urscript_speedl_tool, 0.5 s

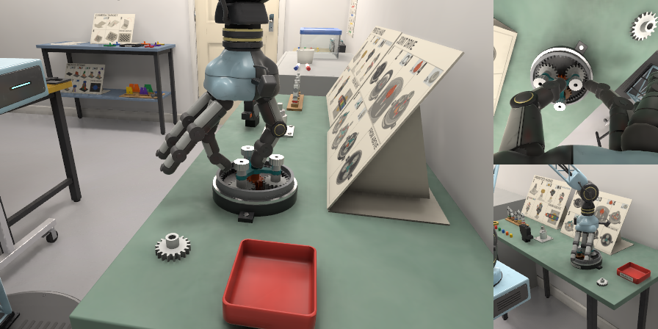R -7 229 551, -1 100 0, -94 -1 -33, 34, tips 0 -30 176, 30 124 157, 0 27 178, -30 124 157. Camera 313, 0 40 92, 100 -1 0

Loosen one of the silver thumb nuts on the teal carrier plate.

speedl(in_tool([-0.001, 0.001, 0.001, 0.00, 0.00, -0.36]), a=5)
rq_move(223)
set_thumb([0.000, 0.017, 0.000])
set_index([0.000, 0.000, 0.000])
set_middle([0.000, -0.015, 0.000])
set_ring([0.000, 0.000, 0.000])
